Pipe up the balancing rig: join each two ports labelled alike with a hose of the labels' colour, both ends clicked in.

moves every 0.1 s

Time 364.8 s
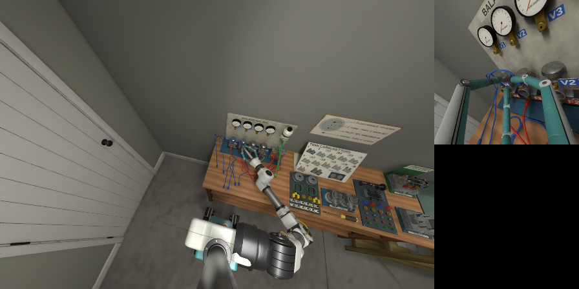C559 R553749393459520589548588502022t500482699i515509699m485509700e609728245

R478479448483501500500e560442494
R473485448475502500500e561429513
R471493449468503500500e551429527
R470500450462505499500
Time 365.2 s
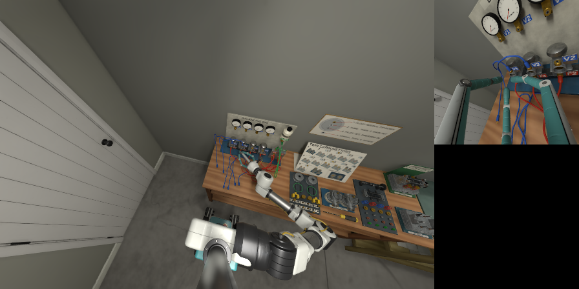C559 R544745378461541582546586479022t500482699i515509699m485509700e627709247

R468506450459506497500
R466509451457507496500
R465509451457508495500
R464510453457509494500
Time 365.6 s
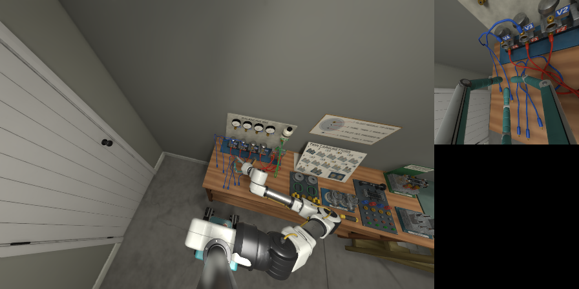C559 R535750362468574559545566440022t500482699i515509699m485509700e630697263

R464512453458510493500
R465517455459511491500
R465523456460511490500
R466529458462512489500
